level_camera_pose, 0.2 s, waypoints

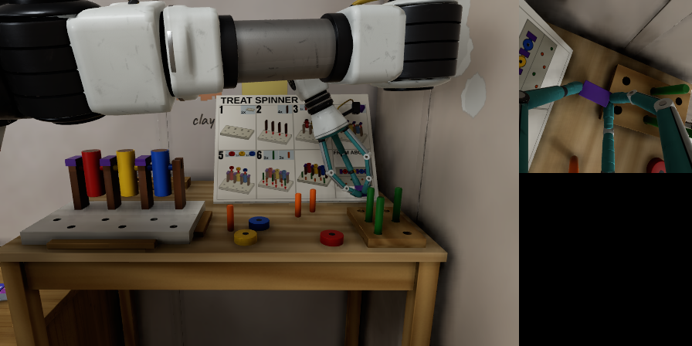R 227 231 758, 44 89 -9, -18 -1 -98, 29, tips 0 -42 200, 9 7 200, -4 8 202. Camera 287, 0 24 97, 100 1 0
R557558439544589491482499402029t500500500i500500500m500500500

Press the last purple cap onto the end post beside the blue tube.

R546553438542590490484497401013t500519497i493481494m502483495
